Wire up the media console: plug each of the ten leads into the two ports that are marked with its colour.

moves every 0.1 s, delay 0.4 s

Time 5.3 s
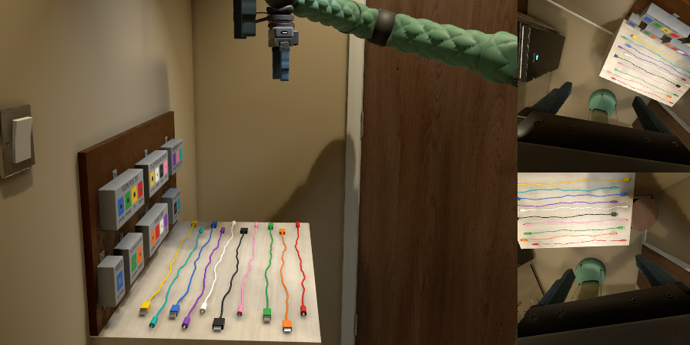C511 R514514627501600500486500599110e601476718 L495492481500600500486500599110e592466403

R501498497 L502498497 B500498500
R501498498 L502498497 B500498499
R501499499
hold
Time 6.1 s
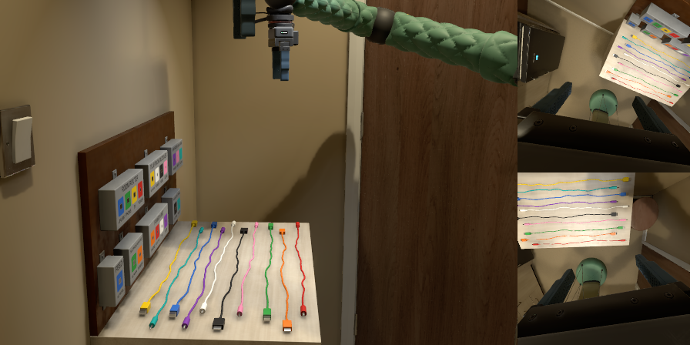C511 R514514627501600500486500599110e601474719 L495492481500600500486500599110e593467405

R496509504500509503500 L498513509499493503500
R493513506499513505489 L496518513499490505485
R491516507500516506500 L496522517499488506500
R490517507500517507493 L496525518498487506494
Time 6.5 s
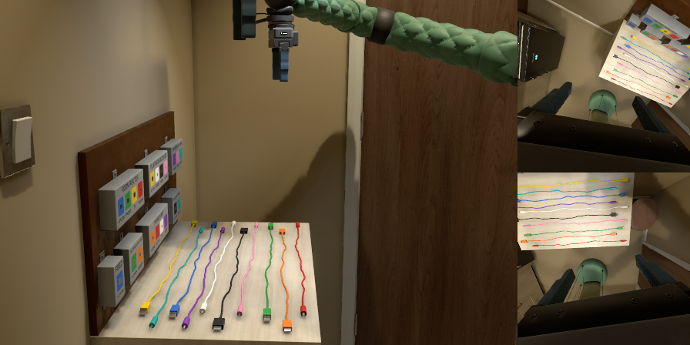C511 R514515627499600500489500599107e601475719 L495493482499600500484500599110e593468405

R490516506501517507500 L496525517498486506500e487503512
R491517507501518507494 L495525517498486506493
R492517506502518506500 L496524517497487506500
R491518507502518506493e492503494 L496525517497486506493
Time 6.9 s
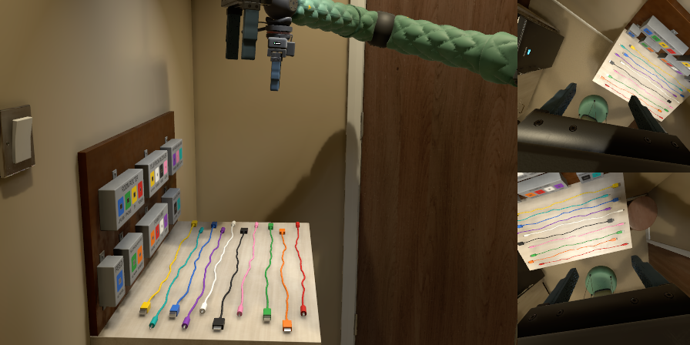C511 R510522630493600501509500600089e602477721 L493502487492600497469500595089e591470406

R490517506502517506500 L496525517497486506500
R491516506503517506494 L496525517497487506493
R491517506504517506500 L496525517496487506500
R491518506504517506493 L496525517496486505494e479502525
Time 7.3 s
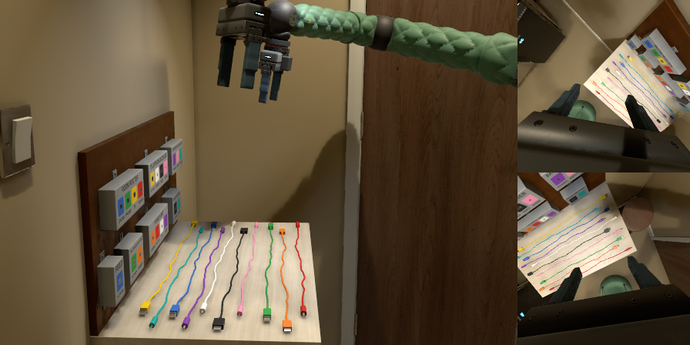C511 R505531633483598507538500592076e602479721 L490515496484598490448500585075e587471410

R491517506504518506500 L495525517496486505500
R492517506504518505493 L496525518495486505493
R492517506505517504500 L496526517495486504500
R491517505505517504494 L496525517495487504493
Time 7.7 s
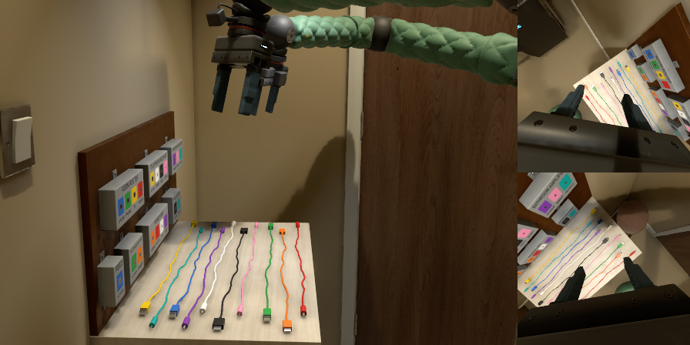C511 R500539636478596517560500580063e599481720 L487526503479596480431500573062e581472416

R491517505505518504500 L496525517495487504500
R492517505506518504493 L496525517494486504493e476510536
R492516504506517504500 L496525517494486503500e477508538
R492517505506517503493 L497524517495487503494
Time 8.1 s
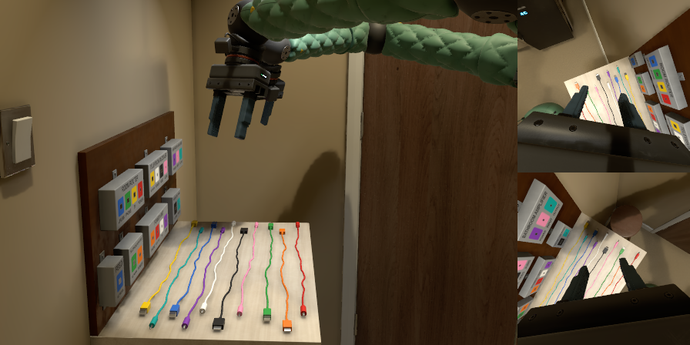C511 R497546638477593528577500563050e596482717 L485537510479593470419500559048e575474424

R492518505507518502500 L497526517494487503500
R491518504507517502494e476509474 L496527516494487502493
R490520504506517502500e476510473 L495529517494486502500
R490523504506517502494 L494532516494486502494
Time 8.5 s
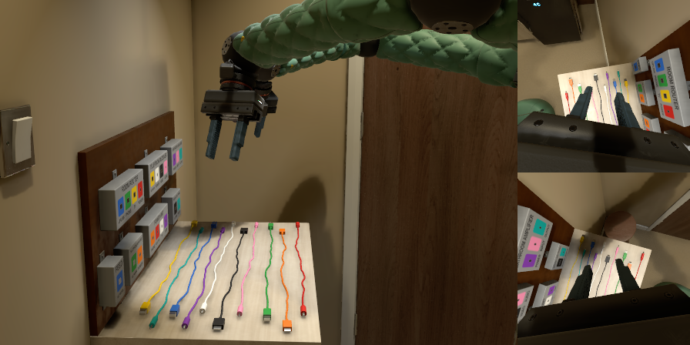C511 R492554641482589541591500541036e589484711 L483548517482589458409500541035e567476436

R490530505507517501500 L493537516494487502500
R489535506506515500500 L492542513495489501500e483533543
R489541505504510500500 L492547506496493501500e486534537
R491544505502505500500 L492547500498496501500e490536527
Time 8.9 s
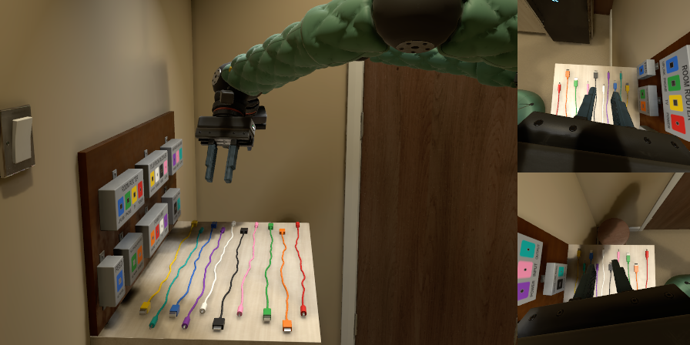C511 R487565643494584554599500512024e579488700 L480563526490583446402500518022e556484455

R494542508 L493543493e493534518
R496535510500500501500 L495536488e496529510
R499527514 L497527484e498525504
R501520516 L499520482e499520501
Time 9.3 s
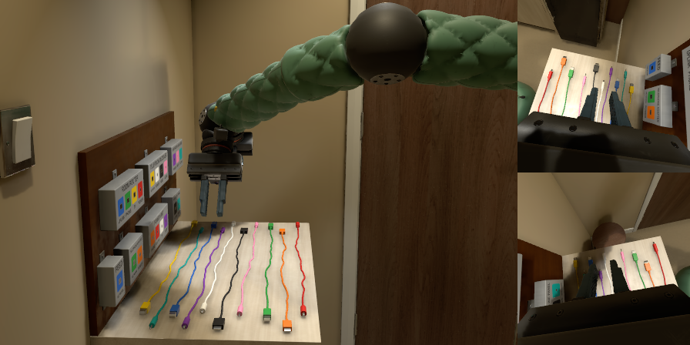C511 R482581646503580560600499496024e574495693 L476581530496580440400500506022e552493466

R502513514 L500514485e499515503
R501507509 L500508489
R501503504 L501503495
L501499497
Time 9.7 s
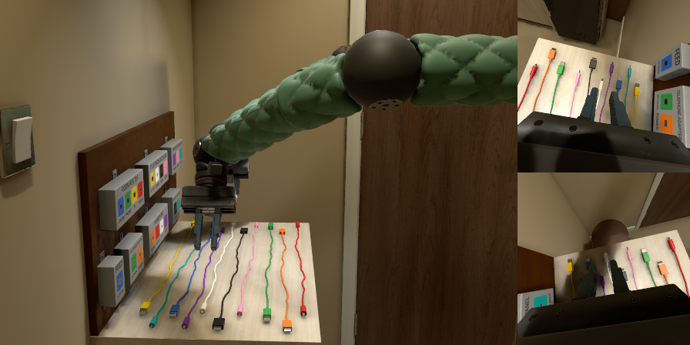C511 R480597652503580560600500495024e573505692 L473597524496580440400500506022e551504466

L501499499
hold
hold
L501498499
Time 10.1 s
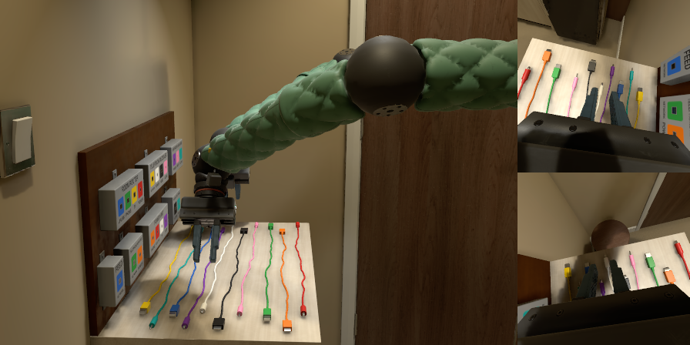C511 R480600655503580560600500495024e573506694 L473600521496580440400500506022e552504465

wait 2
R502497499 L502498499
R503497498 L502497498
hold
R501497499
hold
R501498499
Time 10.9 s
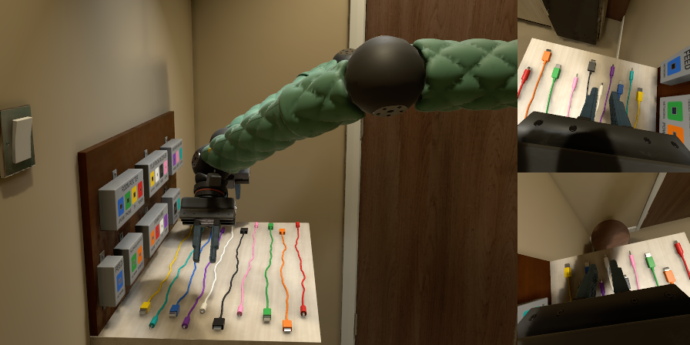C511 R481600655503580560600500495024e573506694 L473600521496580440400500506022e552504464

R502500500 L501500499
R502503502 L501503497
R501509505 L501509494500499500500
R501519510500501500500 L501519489
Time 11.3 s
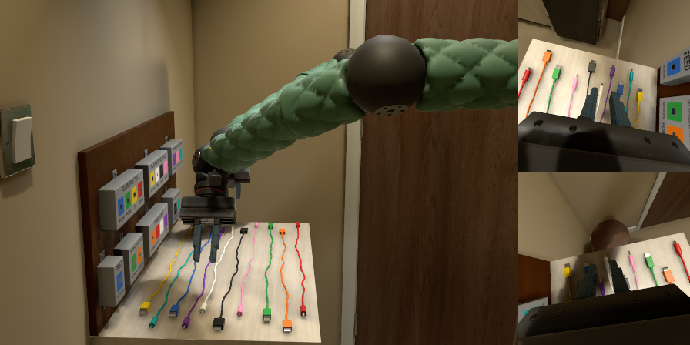C511 R481599655503580560600500495024e573506694 L473599521496580440400500506022e552504464

R502527512 L501527487500499500500
R502530511 L500531489e499525509
R502529507 L500530492e498523513
R501525503 L501526496e498523514
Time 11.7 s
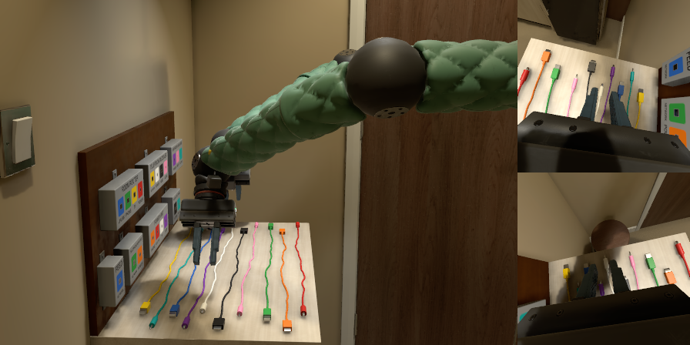C511 R481603657503580560600500495024e574509694 L473603519497580440400500505022e552507464

R501520500 L502521498e498522514
R502514499 L502515499e498518514
R501506499 L501507499
R501502499 L501502499
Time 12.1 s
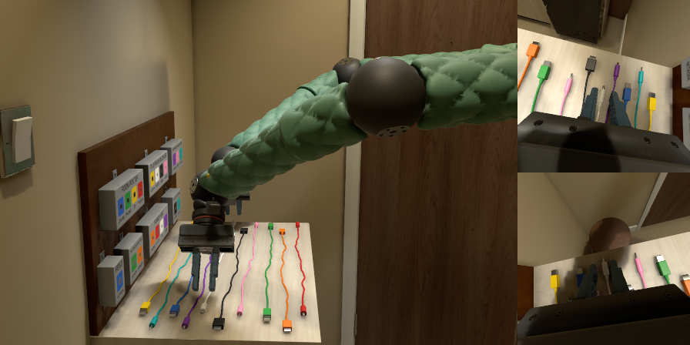C511 R481616661504580560600500494024e573515693 L473616515497580440400500504022e552514465

R501500499
R501499499500500500476 L501499499500499500478
hold
hold
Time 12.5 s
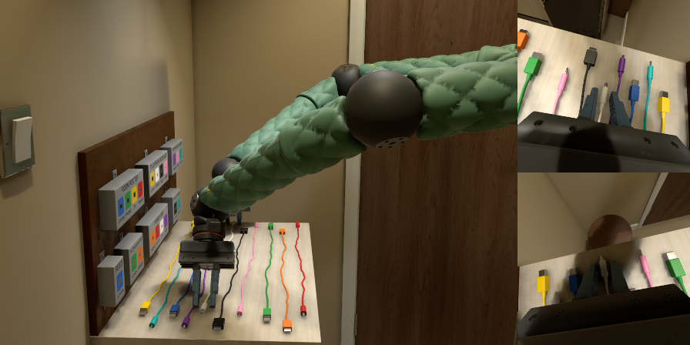C511 R481622661504580560600500494024e573518692 L473622515497580440400500504022e552517466

hold
hold
hold
hold
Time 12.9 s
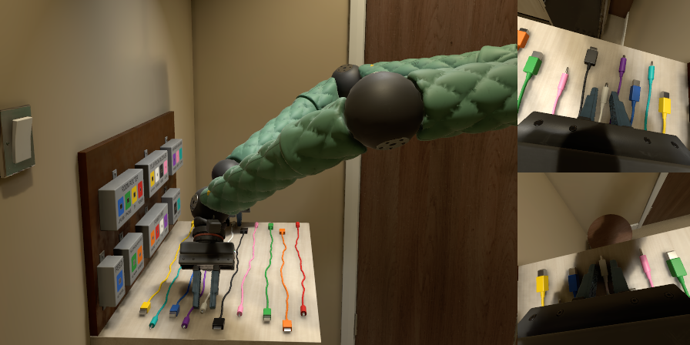C511 R481622661504580560600500494014e573518692 L473622515498580439400500504011e552517466

hold
R502492499 L501492500
R502483498 L501483500501501500500
R501468498 L501469501
R501457497 L502458501e499484501
R501451495501499500500 L502452502500501500500e499479502
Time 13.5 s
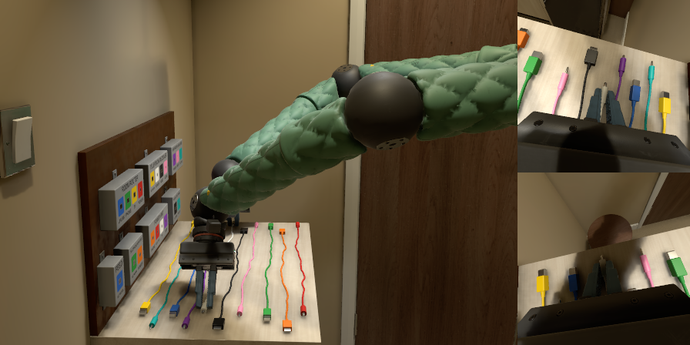C511 R481622661504580560600500494011e573517692 L473622515498580439400500504010e552517466

R502452494501498500500 L502451502500502500500
R501455485500493500500 L505453505499507500500
R500460476500488500500 L509456508499512500500e502475498
R501471469500484500500 L512465509500516500500
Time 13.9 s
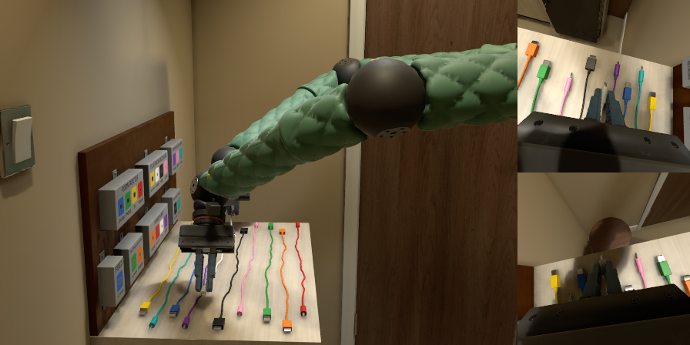C511 R481608660503580560600500494011e575509696 L473608516497580440400500505010e552507462

R502481467500482500500e492491488 L512474509500518499500
R502487464500481500500e492491487 L513479510500519499500
R502489465500481500500e492496488 L513482511500519500500
R502491465500481500500e492498488 L514483510500519500500
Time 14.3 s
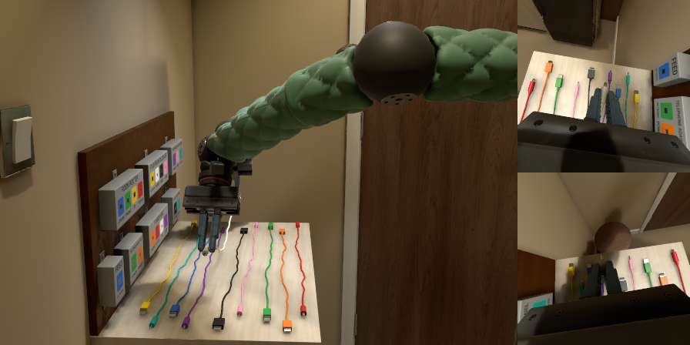C511 R481591653495580560600500508011e576500697 L476589519488580441402499518010e554495457

R502491466500481500500 L514483510500519500500
R502491465500481500500 L514484511500519500500
R502490464500481500500 L513483511500519500500
R502490464500481500500 L513482511500519500500
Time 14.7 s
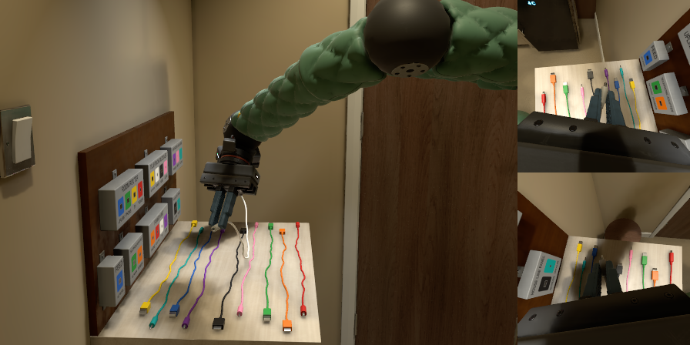C511 R482585638478580556593500536010e574495694 L481581524472580446411500546010e557487452

R502490465500481500500 L514483510501519500500e506491491
R502490465500480500500 L514482511501519500500e506490492
R502491465500480500500 L514482511500519500500e506493491
R500492465499481500500 L512483511500519500500e506495490
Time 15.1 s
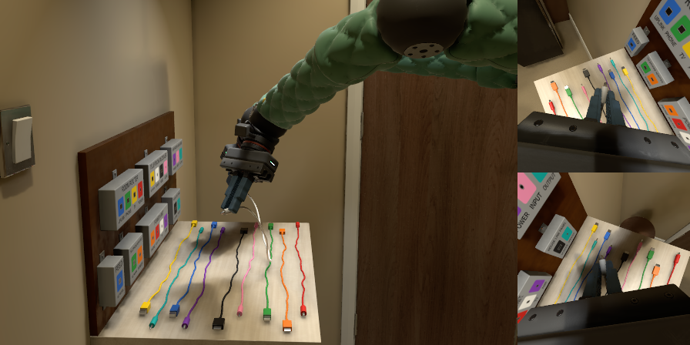C511 R482582623463580548579500561010e573492692 L486574529458579456428500569010e561481446

R499495465499481500500 L509484512500519499500e505496491
R496499467500481501500 L505485513500519499500e504497493
R493504468500480501500 L500486513500519500500e503499495
R487513471500481500500 L492489514500519500500e501502497
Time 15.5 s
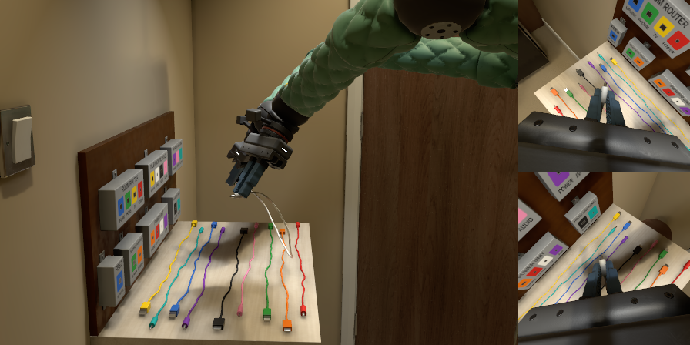C511 R483579610452580537561500579010e572490690 L491567533448579468448500585010e564476441

R479522474500481500500 L482491515500519500500e498505501
R472533481500484500500 L470496514501516500500e494508507
R469538490499488500500 L464501512501512500500e491511512
R469535494499491500500 L465502511500510501500e489513515
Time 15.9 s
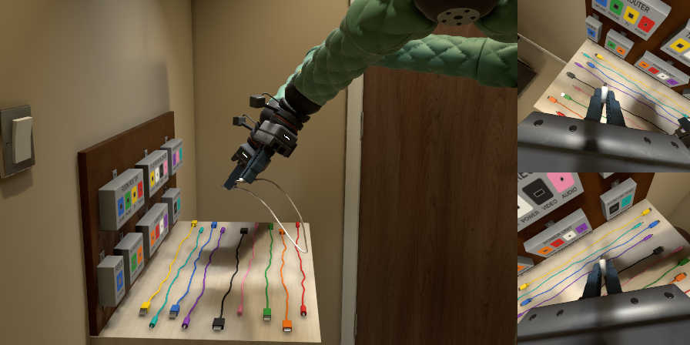C511 R481579595444580522536500593010e570489686 L493561539442580484474500597010e567473436

R470528497500493501500 L469501509500507501500e489512516
R471515499500496501500 L477500505500504501500
R475505501 L485500502
R481500502 L491500502
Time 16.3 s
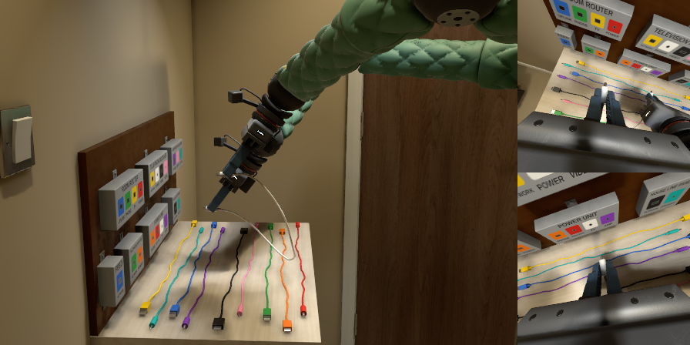C511 R467595586441580507511500599010e565500678 L479560545440580500500500600010e566475439

R487498501 L495500501500500500500
R493498501500499500500 L498500500
L499499500
hold
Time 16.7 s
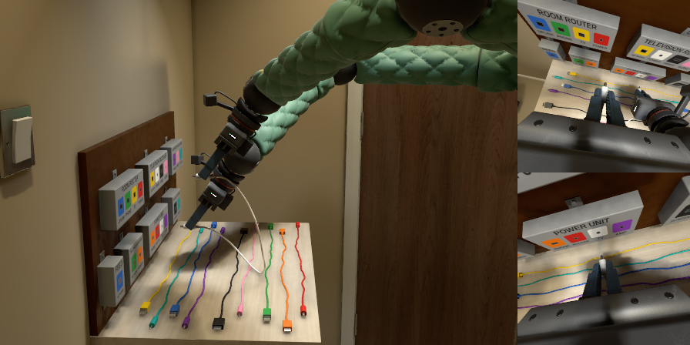C511 R456601585440580504506500600010e563504674 L470561547440580503505500600010e564476441

R501498501
hold
hold
hold
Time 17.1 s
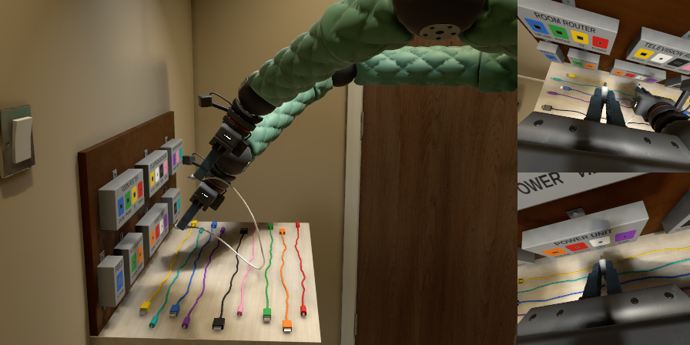C511 R452601585440580503505500600010e562504672 L468562547440580503505500600010e563477442

hold
hold
R502499501 L502499501
hold
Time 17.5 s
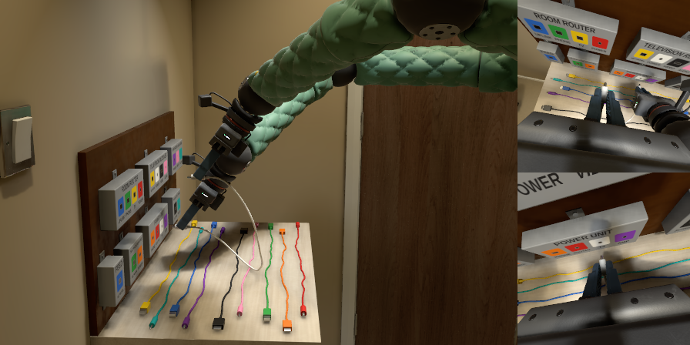C511 R452601586440580503505500600010e562504672 L468562547440580503505500600010e563477442

hold
hold
R495498501
R490498502
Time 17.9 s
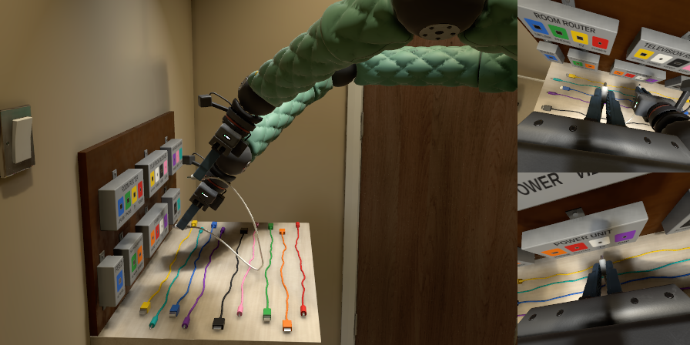C511 R452601586440580503505500600010e562504672 L468562547440580503505500600010e563477442

R487498502 L501498500
R488498501
R490498501
R493499500
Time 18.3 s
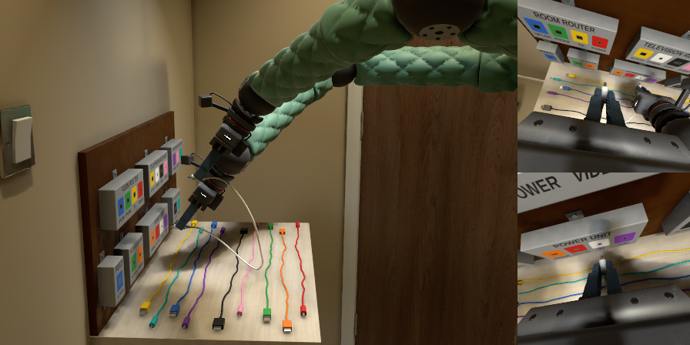C511 R450601586440580503505500600010e561505671 L468562547440580503505500600010e563477442

R494499501
R493499501
R492499501
R491499501
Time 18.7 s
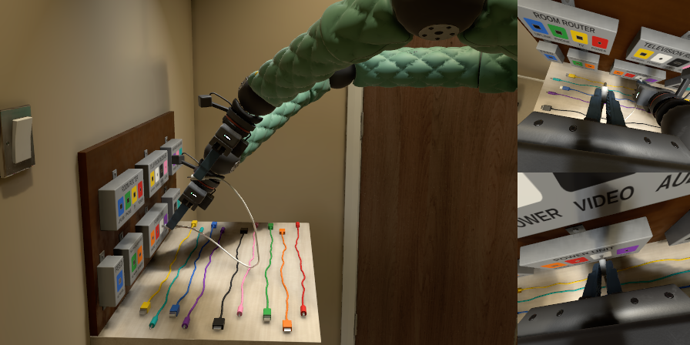C511 R445601586440580503505500600011e560506668 L468562547440580503505500600010e563477442

R491499501
R493499501
hold
R493499501500500503500
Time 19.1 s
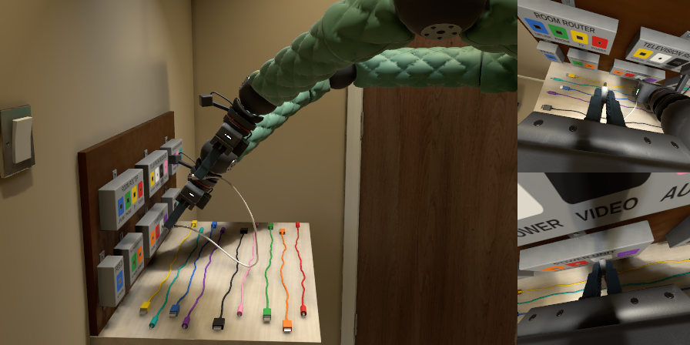C511 R443601587441581503505500600011e560506667 L468562547440580503505500600010e563477442

hold
hold
R497499501
R500499501500500503511
R501499501
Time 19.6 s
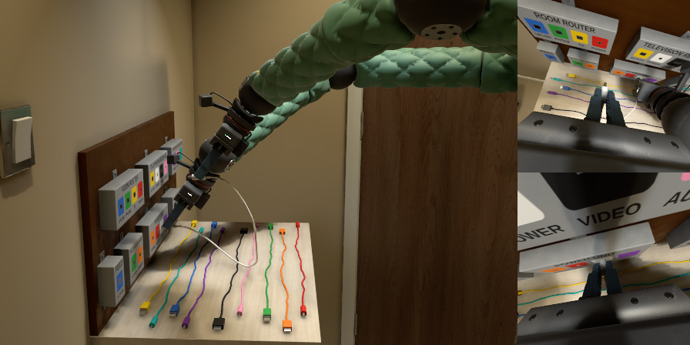C511 R443601586442581503505500600010e560507666 L468562547440580503505500600010e563478443

hold
hold
R503497500
R507493500e497502495
R513489500e500497499
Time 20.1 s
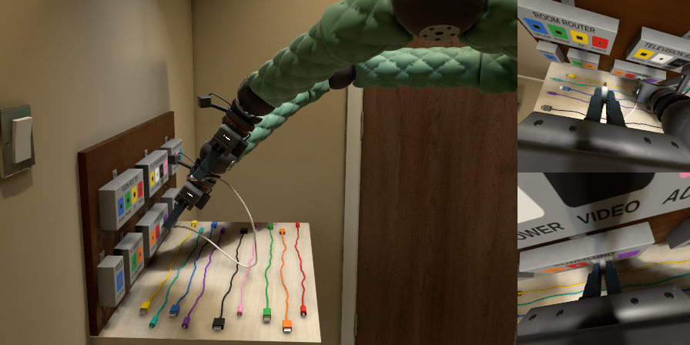C511 R443601586441580503505500600012e560506667 L467562547440580503505500600010e563477442

R523481499
R530475499
R535470498
R538468498
